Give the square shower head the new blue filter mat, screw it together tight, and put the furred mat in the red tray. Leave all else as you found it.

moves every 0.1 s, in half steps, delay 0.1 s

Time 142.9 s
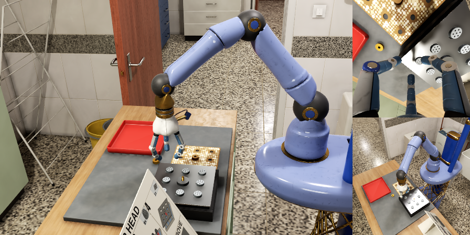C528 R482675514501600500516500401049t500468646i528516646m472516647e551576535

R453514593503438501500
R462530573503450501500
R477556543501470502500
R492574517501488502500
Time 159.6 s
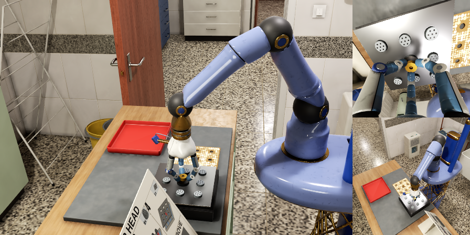C528 R496682488500600500582500558023t500481646i516509647m482510647e562571495

R500500500500436500500t500497499i502502499m498501499
R500500500502406499500t500496500i503502500m497502500
R500498500502388499500i505503500m498501500
R500498500500380500500t500498501i504502500m499501500
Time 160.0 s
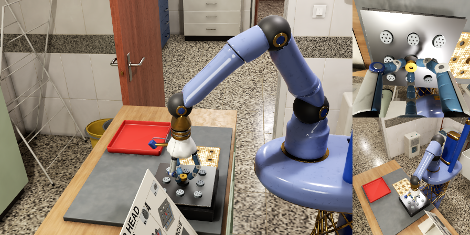C528 R496682488500600500551500586029t500478645i518511647m479511646e561571498

R501500502500380500500i502501500
R501500502500378500500
R500500500500378500500t500499500
R500500500500378500500
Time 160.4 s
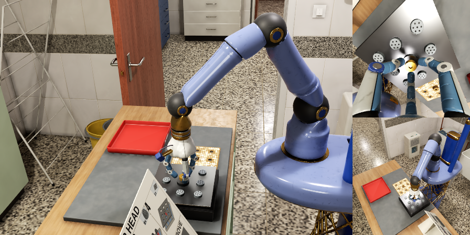C528 R496682488500600500467500594033t500476646i521513647m478512646e559570503

R500500500500378500500
R500498500500378500500
R500498500500378500500
R500500500500378500500
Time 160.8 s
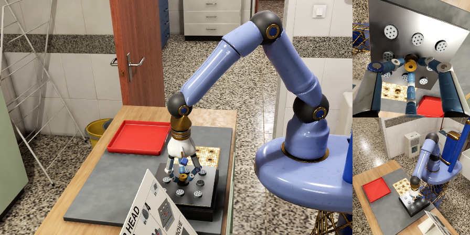C528 R496682488500600500406500533034t500475646i521513647m478512646e558570509

R501500502500378500500
R501500502501380502500
R500500500501378502500
R500500500502378499500
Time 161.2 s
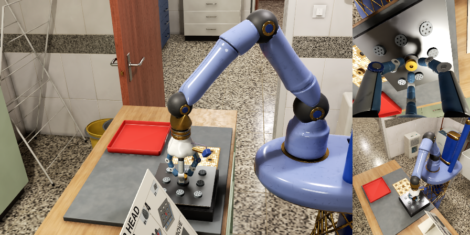C528 R496681488500600500415500447034t500475646i521513647m478512646e556570514

R500500500502380499500e487508534
R500500500500380500500
R501500502500378500500
R500500500500378500500
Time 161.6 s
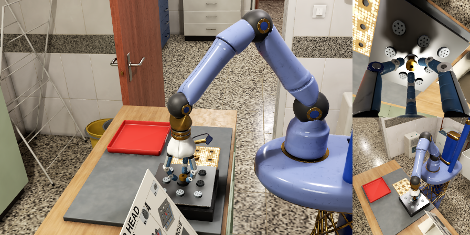C528 R496681488500600500487500401034t500475646i521513647m478512646e554572521

R500500500501378502500
R500500500501378502500
R500500500502378499500
R500500500502378499500
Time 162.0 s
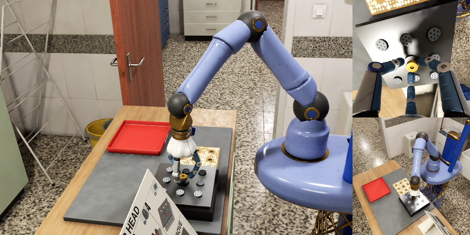C528 R496682488500600500569500428034t500475646i521513647m478512646e552574527

R501500502500386500500
R501500502500428500500
hold
hold
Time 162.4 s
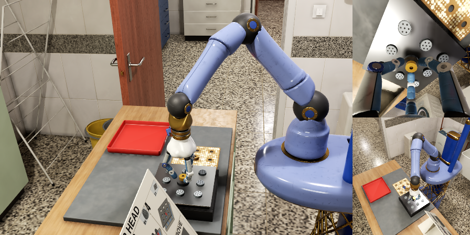C528 R496681488500600500600500495034t500475646i521513647m478512646e549577533

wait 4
R500500500
hold
hold
R500500500498502501500t500504500i496497500m504498500
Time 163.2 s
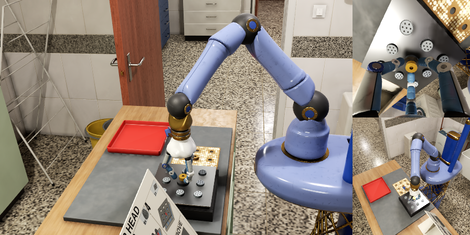C528 R496682488500600500600500496034t500475646i521513647m478512646e549577533

R500500500498504501500
R501500502500504500500t500504500i495497500m504498500
Rt500504500i495497500m504498500
R500500500500504500500t500504500i495497500m500501500
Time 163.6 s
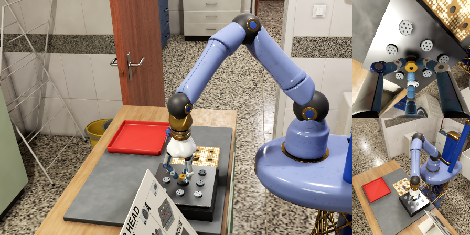C528 R496682488500600500600500494026t500479646i517510647m481510647e549577534

R500500500500510500500t500504501i495497500
R500502500500528500500t500500501i498499499m502499499
R500502500500550500500t500503498i493496496m508495497
R499500498500580500500t500507496i489494494m513492494
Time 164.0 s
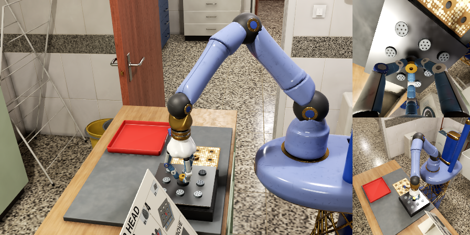C528 R496682488500600500598500479023t500482647i516508648m481511647e549577533

R499498498500606500500i488494494
R499498498500618500500t500507497i486494493m512492494
R497498499498622501500t500508496i484495492m513491493
R498498501498622501500m513490493
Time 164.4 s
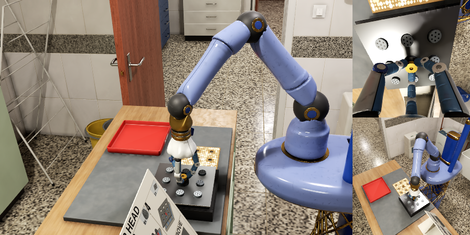C528 R496682488500600500557500418020t500483646i516506647m483511646e551574527

R498498501500622500500i483495492
R497498499500622500500
R497498499500622500500
R496498502498622501500
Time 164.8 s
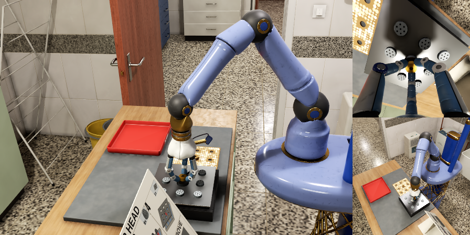C528 R496682488500600500472500404020t500483646i516506647m484511646e554572520

R496498502498624501500
R497498503500624500500
R497498503500624500500i483497492
R497498503500624500500
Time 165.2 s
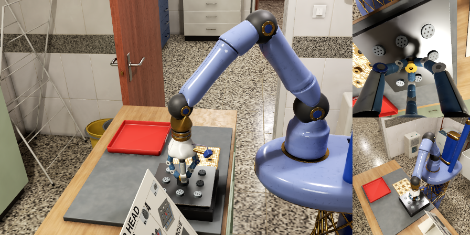C528 R496682488500600500407500462020t500482646i516506647m484510646e556571514

R497498503498622501500
R499498503498622501500
R499498503500622500500
R499498503499622498500
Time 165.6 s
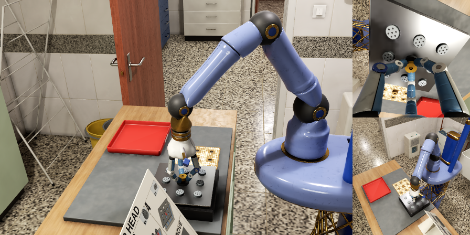C528 R496682488500600500412500548020t500482646i516506647m483510646e558570508

R501498502499624498500
R502498504500622500500
R501498502500622500500
R503498501500622500500
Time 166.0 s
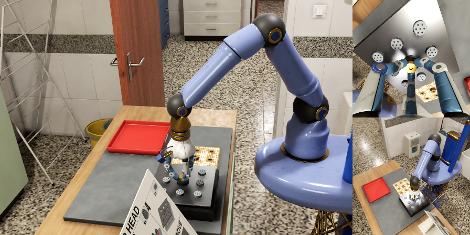C528 R496682488500600500482500598020t500482646i515506646m483510646e559571503

R503498501500622500500
R502498499500622500500
R502498499500614500500
R502498499500574500500
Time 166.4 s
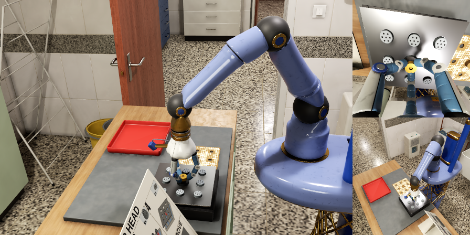C528 R496683488500600500565500576020t500482646i515506646m483510646e560571497

R500498500500528500500
hold
Rt500505498i487499495m510493495
hold
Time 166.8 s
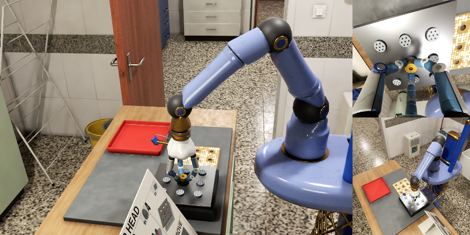C528 R496683488500600500580500560020t500482646i515507646m483510646e561572495

hold
R501496497i488498495
hold
Ri487497494m512493494
Rt500506497i486496493m513492493
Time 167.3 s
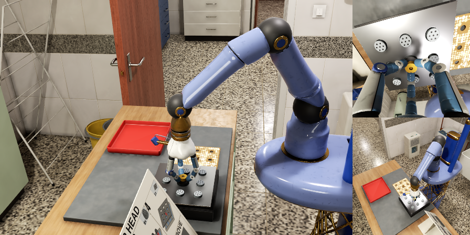C528 R496682488500600500580500560020t500483646i515507647m483510646e561572495

Rt500507497i484495492m515492492
Rt500508497m515491492
R500496500500502500500t500504498i492497496m508495496
R500496500500506500500t500499500i500500501m500499500
Ri501501500m499500500
Rt500498500i501501500m499501500
R502498499500484500500t500498500i501501499m498501500
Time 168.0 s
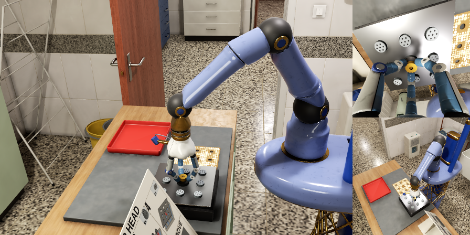C528 R496682488500600500581500558024t500481646i517508648m481511647e561572494

R502500499500454500500t500497500i502502500m498501500
R501500502500420500500t500496500i506504499m497502500
R500500500500396500500t500496500i505504499
R500500500501382502500i503503500m499501500
